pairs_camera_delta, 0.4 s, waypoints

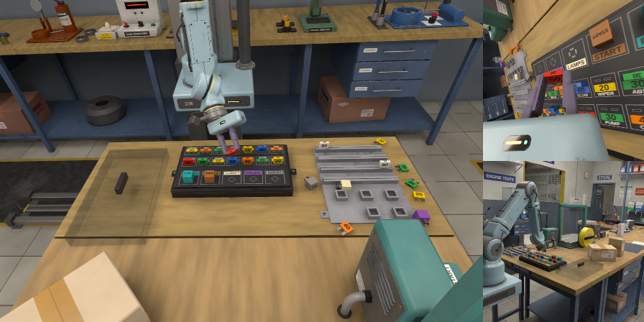R -41 -32 828, 32 94 -12, -84 34 42, 26. Base. Camera 1485, -5 -75 -66

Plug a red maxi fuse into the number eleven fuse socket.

position x=+5 y=-22 z=+33 rotation rx=-19.8 ry=-9.4 rz=+14.6 grip=-10 | base forward=+0 left=+0 turn_left=+0.0
